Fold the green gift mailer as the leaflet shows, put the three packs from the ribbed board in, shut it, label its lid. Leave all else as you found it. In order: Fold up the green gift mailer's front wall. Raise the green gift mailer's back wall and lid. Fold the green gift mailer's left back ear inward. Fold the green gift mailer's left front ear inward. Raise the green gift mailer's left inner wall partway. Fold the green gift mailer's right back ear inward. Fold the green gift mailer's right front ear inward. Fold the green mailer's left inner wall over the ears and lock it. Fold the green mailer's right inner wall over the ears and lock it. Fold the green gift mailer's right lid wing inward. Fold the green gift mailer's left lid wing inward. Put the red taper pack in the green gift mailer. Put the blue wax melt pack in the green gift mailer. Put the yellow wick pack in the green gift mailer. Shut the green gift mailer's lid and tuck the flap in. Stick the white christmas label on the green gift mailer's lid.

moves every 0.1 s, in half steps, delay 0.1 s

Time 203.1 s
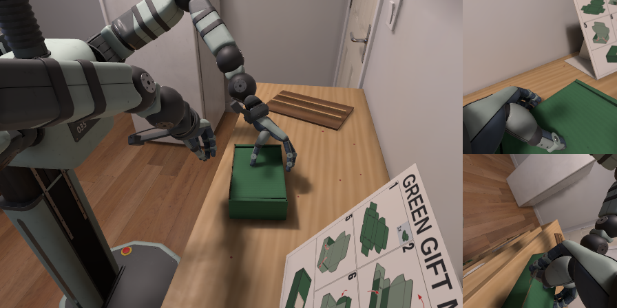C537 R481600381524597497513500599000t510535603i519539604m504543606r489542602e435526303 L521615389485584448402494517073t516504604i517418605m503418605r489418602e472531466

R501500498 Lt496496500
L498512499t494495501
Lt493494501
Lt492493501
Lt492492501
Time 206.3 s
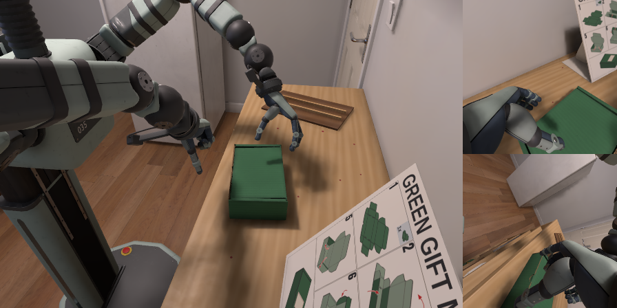C537 R481600381524597497513500599059t511490603i514588604m505535565r492533556e435525303 L524602395468582452406479526072t513503604i517418605m503418605r489418602e468526470

Rt501499500
Rm500501499
hold
Rt501501500i499500500
R499498497501508503500t501503501i499492502 L493498510501504498500t500496500i500503500m500502499r500502500
R504498493502532508500t500506502i499488502 L479494534505514489500t500493500i500506500m500505499r500504500
R509496489500554514500t500509501i500486501e502490511 L467488557509524482500m500505500r500504500
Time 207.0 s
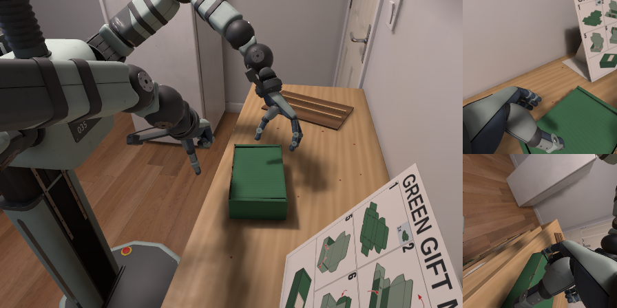C537 R482600380522597496518500598058t513490603i513586605m505537563r492533555e434525303 L523602396468583454406479528069t513501604i517420605m504419605r489419602e467525472

R508496488501564517500t500511501i500488500e505486518 L459484569512528479500t500493500i500506500m500506500r500504500
R509496487501566517500t500512500i500489500e505480525 L459486571512528479500t500493500i500506500m500505500r500505500
R513496484499566519500t500510500i500489500e508476532 L461488570512530479500t500494500i500506500m500505500
R514496483499566519500t500510500i500489500e510478536 L460488567512530479500t500494500i500506500m500505500r500505500
R513498484501566517500t500511500i500489500 L460486567512528479500t500495500i500505500m500505500r500505500
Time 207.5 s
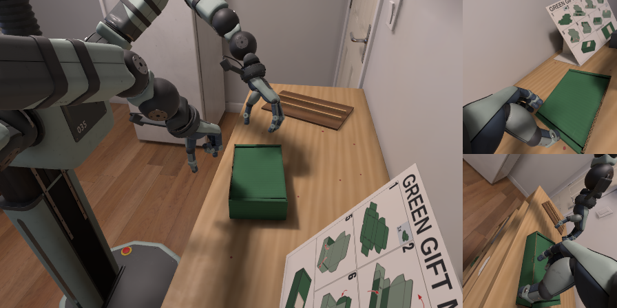C537 R484599376501599489569507572033t513506605i513566605m505537563r492533555e435520310 L513599414475592470414493550050t513492604i517429605m504427605r489426602e456519486

R511498483501566517500t500509500i500495500 L459486569512528479500t500495500i500505500m500505500r500505500
R511496483501564520500t500509500i500496500 L459486569512530479500i500505500m500505500r500505500
R512496482503564521500t500502500 L459488569512528479500t500496500i501505500m500505500r500505500
R512498479504564522500t501510498i502486497m500500499r500501499 L459488569512528479500i501505500m500505500r500505500
R511498481506560521500t500501500i500499500m501500500r499500500 L462488564511528481500t500497500i500504500m500504500r500505500
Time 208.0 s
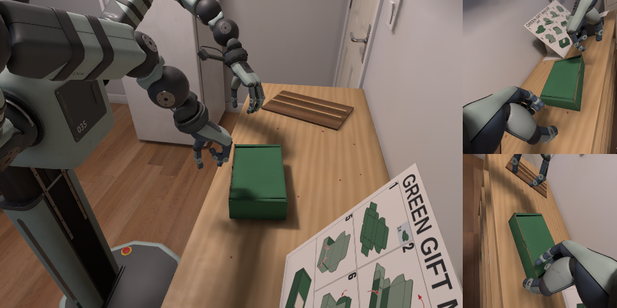C537 R487598372479598497595521522018t513517605i513558605m505537562r492533555e438515318 L503596433489598484429503570037t513485604i518437605m504435605r490433602e440517500

R508498484507550519500t500502500i499500500m501500500 L467490553510524485500t500497500i500504500m500504500r500505500e454510537
R507498486506540516500t499500500i499506501m500500501r500500501 L472492542509518487500t500497500i500504500m500504500r500505500e463516533
R504500486506536516500 L477492535508516488500t500497500i500504500m500504500r500505500e475562563
R506500484507542519500 L471490543510520485500t500497500i500504500m500504500r500505500
R509498482509552523500 L464490560509524482500t500496500i500504500m500504500r500505500
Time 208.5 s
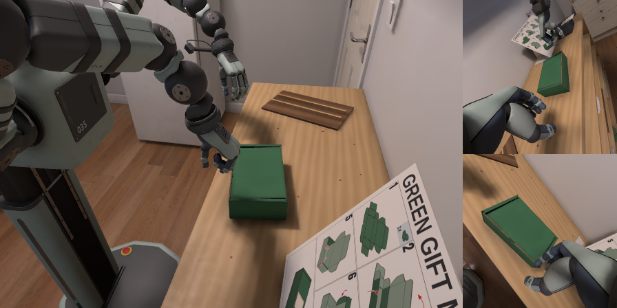C537 R489598368465592515591537483013t512521604i513557605m505537563r492534556e441517321 L496593446500600493445506583027t513482604i518443605m504441605r490440602e430531516

R511498481511560524500 L470492552507520486500i500504500m500504500r500505500
R507498478511562527500e519522496 L484496523t500496500i500504500m500504500r500505500
R506498473512562525500 Lt500496500i500504500m500504500r500505500
R507500471513560523500 Lt500496500i500504500m500504500r500506500
R507500476515560520500 Lt500496500i500504500m500504500r500506500
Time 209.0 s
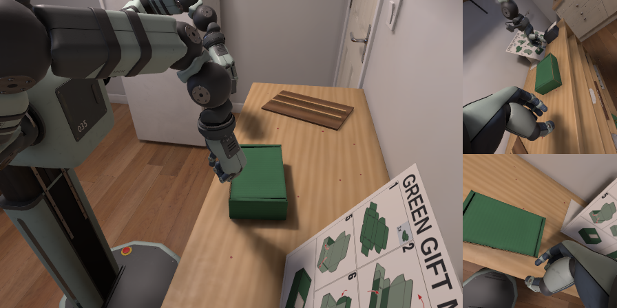C537 R492597364462581545560559446013t512521604i513557605m505537563r492534556e444521319 L492592454508600497455507589016t513476604i518449605m504447605r490448602e428545523

R506498480520562516500 Lt500496500i500505500m500504500r500506500
R503498481522560510500 L496498502t500496500i500505500m500504500r500506500
R503498478523562508500 Lt500496500i500505500m500504500r500505500
R501500477526562505500 Lt500496500i500505500m500504500
R500500478526562501500 Lt500496500m500504500
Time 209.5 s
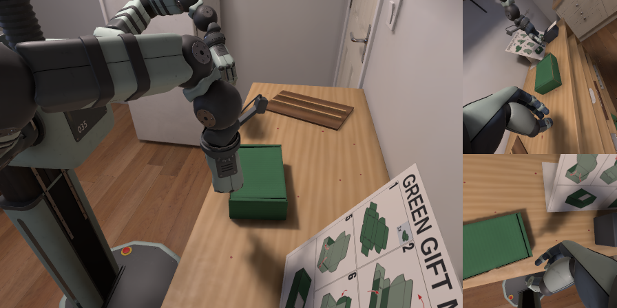C537 R495597360487565575517576437013t512521604i513557605m505537563r492534556e440529305 L492592454508600496455507589004t513471604i518455606m504453605r490456603e427546523

R501498481526562501500 Lt500496500m500505500
R502498482526562501500 Lt500496500
R502498482526562498500 Lt499496500
R501500484525564495500 Lt500498500i500502500m499500500
R500498486524564492500 Lt501487495i499508497m500503498
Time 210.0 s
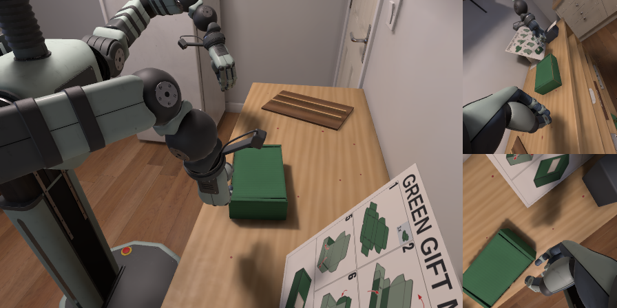C537 R497596355534545583487589456013t512521604i513557605m505537563r492534556e429540290 L492592454508600497455507589000t513467605i518457606m504458605r490457602e428546523

R500500486523564491500e464540464 Lt503474487i498516492m500508496
R501498488521564487500 Lt504474486i498515492m501508496
R502500489519564486500 Lt503484493i499510496m501504499
R504498491518564483500 Lt502496498i500504499m501501500
R504500491518562483500 Lt501502500i500501500m499500500
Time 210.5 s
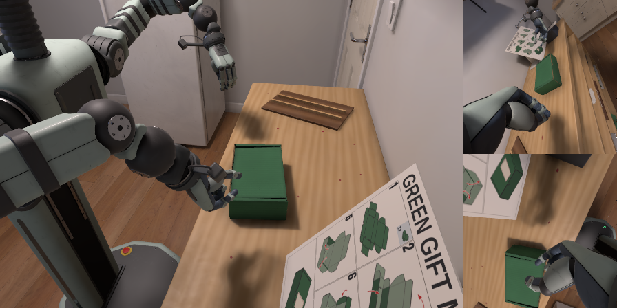C537 R500596351579525556480597485013t512521604i513557605m505537563r492534556e422547284 L492592454508600497455506589000t512461603i519459605m504459605r490457602e428546523

R502498494513546487500 Lt500502500i499500500m499500500
R499498497506520494500 Li499500500
hold
hold
hold
Lm501501500
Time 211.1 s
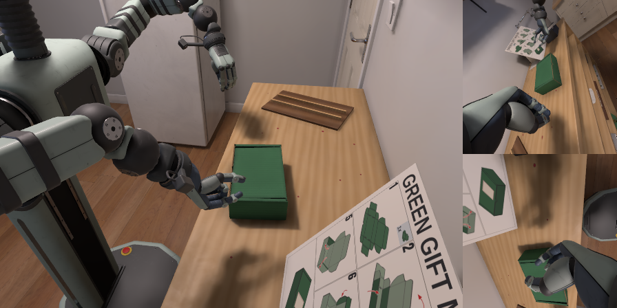C537 R501595349593515535485599497013t512521604i513557605m505537563r492534556e424546284 L492592454508600497455506589000t512464603i519458606m503459605r490457602e428546523

hold
L500500500i500502499
hold
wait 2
B500500498
B499500490
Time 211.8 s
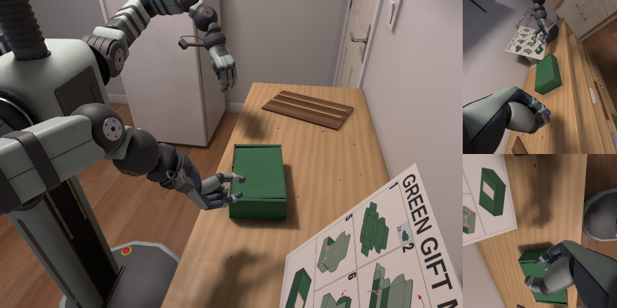C537 R501595349593515535485599497013t512521604i513557605m505537563r492534556e424546284 L492592454508600497455506589000t512465603i519458605m504459605r490457602e428545523

B497500476
B495501461
B493501448
B492501437
B491501430
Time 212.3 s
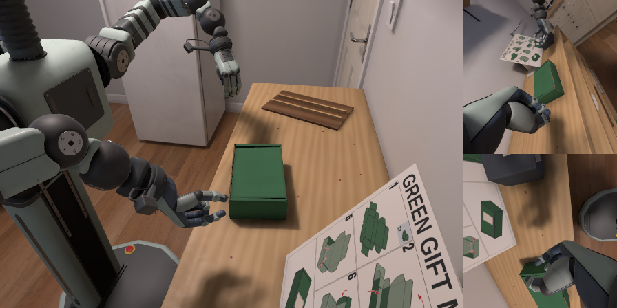C537 R488595333597515520484599500013t512521604i513557605m505537563r492534556e402546280 L496592438507600495469507595000t512465603i519458605m504459605r490457602e443545515

B490501427
B490501427
B491502430
B492502437
Lt500498500 B494501447
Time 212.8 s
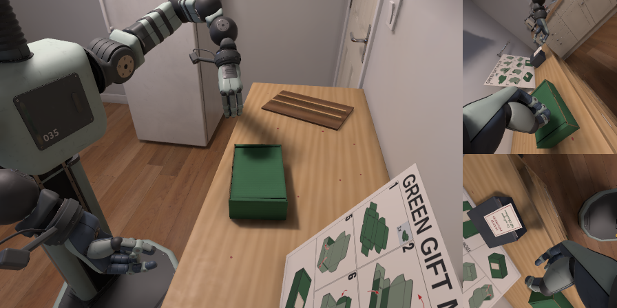C537 R462595310599515495485599504013t512521604i513557605m505537563r492534556e365546281 L496592409506600494494506600000t512465603i519458605m504459605r490457602e465545498

B495500460
B497500473
hold
hold
hold
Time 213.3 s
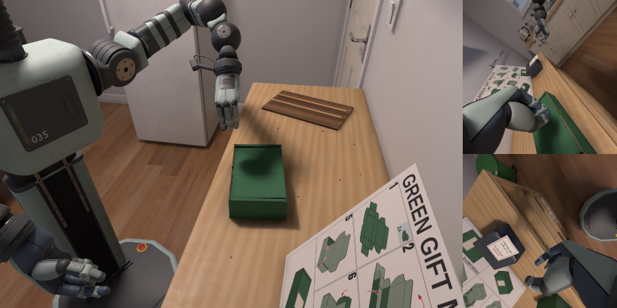C537 R452595304598515486485599505013t512521604i513557605m505537563r492534556e353546284 L495592400505600494503506600000t512464604i519458605m504459605r490457602e471545491

hold
hold
hold
hold
hold
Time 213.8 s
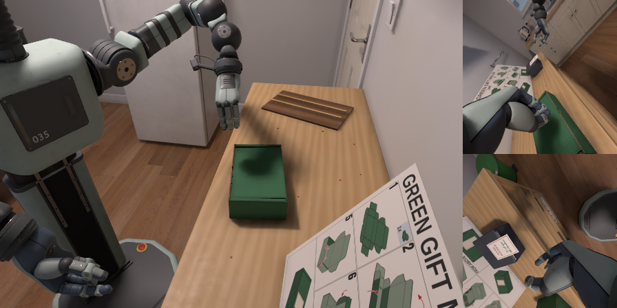C537 R452595304598515486485599505013t512521604i513557605m505537563r492534556e354546284 L495592400505600493503506600000t512464604i519458605m504459605r490457602e471545491

R501516477
R504534455
R503544442
R503540445
R499526466
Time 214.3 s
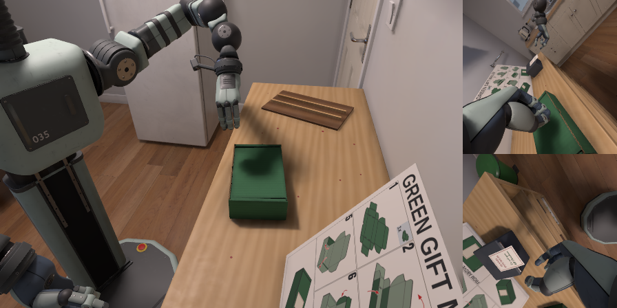C537 R454603293598515487485599505013t512521604i513557605m505537563r492534556e350552282 L495592400505600493503506600000t512464604i519458605m504459605r490457602e471545491

hold
hold
R499498502
R501500498
R512512493
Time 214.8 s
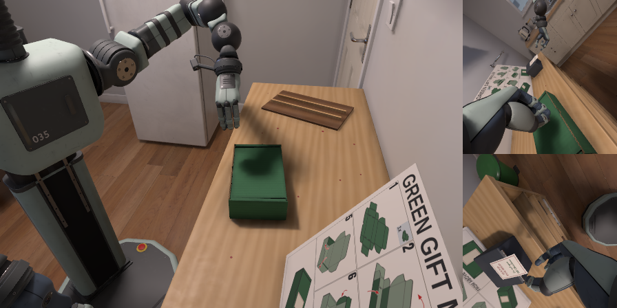C537 R454605292598515487485599505013t512521604i513557605m505537563r492534556e350553282 L495592400505600493503507600000t512464604i519458605m504459605r490457602e471545491

R523526487500502500500
R530530484
R530528484
R531516487
R528508490
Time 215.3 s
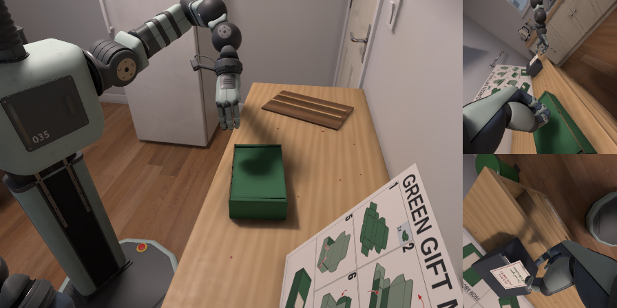C537 R462611287598515486485599505013t512521604i513557605m505537563r492534556e358555282 L495592400505600493503506600000t512464604i519458605m504459605r490457602e471545491

R524502492
R522500493
R514498497
R504498498
hold
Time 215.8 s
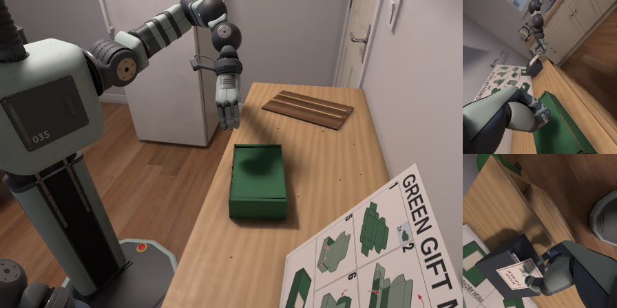C537 R467612286598515486485599505013t512521604i513557605m505537563r492534556e362555282 L495592400505600493503506600000t512464604i519458605m504459605r490457602e471545491

R497498501t500501500i499499500
Rt500504500i500496500
hold
Rt500504500i500495500
Rt500503500i500495500
Rt500503500i500495500
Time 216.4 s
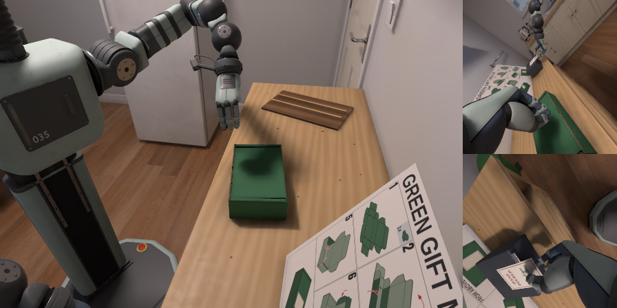C537 R467612286598515486485599505006t512525604i513552605m505537563r492534556e362555282 L495592400505600493503506600000t512464604i519458605m504459605r490457602e471545491

Rt500503500i501495500
Rt500503500i501495500
Rt500503500i501495500
Rt500503501i500495500
Rt500503500i500495499
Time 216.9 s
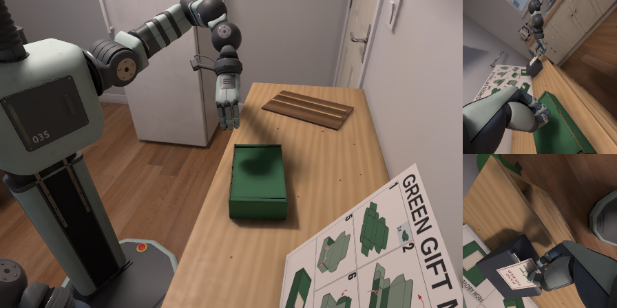C537 R467612286598515486485599505000t513529604i514545606m505537563r492534556e362555282 L495592400505600493503506600000t512464604i519458605m504459605r490457602e471545491

Rt500504500
Rt500504500
Rt500505499i500496499m500500499r500500499
Rt501507498i501494498m500500497r500500497
hold
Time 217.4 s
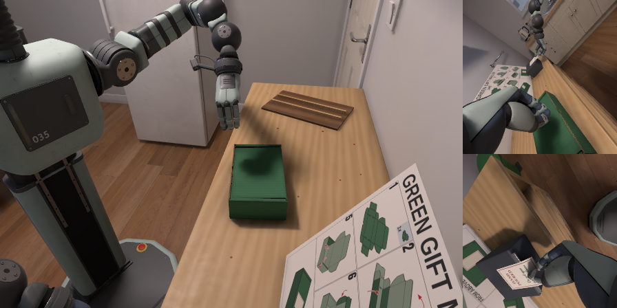C537 R467611286598515486485599505000t513531605i514542605m505537562r492534555e362555282 L495592400505600493503506600000t512464604i519458605m504459605r490457602e471545491

Rt500508497i501493497m500500497
R494500501i501494498m500500497r500500498
R482496505r500500498
R466490511t501507498m500500497r500500498
R453486517i501493497r500500498
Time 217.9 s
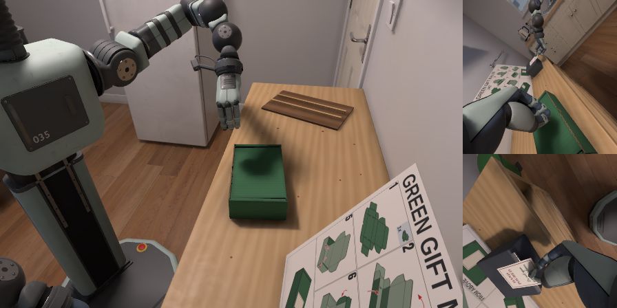C537 R465611287598516486485599505000t512533604i514542605m505537558r492534551e360554282 L496593400505600494503506600000t512464604i519458605m504459605r490457602e471545491

R448474516m500500498
R451466515m500501498r500501498
R456458516
R474454524
R497454534
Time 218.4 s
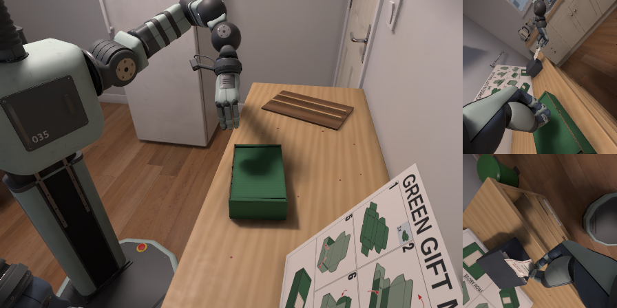C537 R453602291598515486485599505000t512533604i514542605m505538555r492535549e349552283 L495592400505600493503506600000t512464604i519458605m504459605r490457602e471545491

R524464550500498500500e548474503
R547480563e574470504
R557488569501498503500e591470508
R557490569501496503500e593470516
R554490570
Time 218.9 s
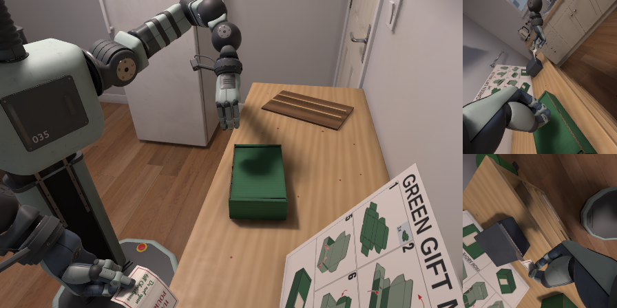C537 R464596307598517488484599505000t512533604i514542605m505538555r492535549e367544285 L495593400505600494503506600000t512464604i519458605m504459605r490457602e471545491

R553488569500498500500
R553488569500498500500
R550490565500496500500
R532494543
hold
